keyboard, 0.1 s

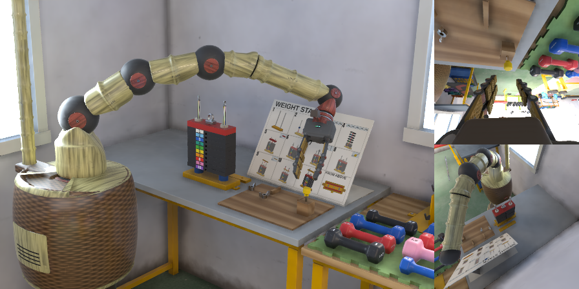R 285 695 1906, -32 71 -63, 89 0 -45, 48. Base. Camera 1562, 0 30 95, 100 -1 0

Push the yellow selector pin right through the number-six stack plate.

> f1
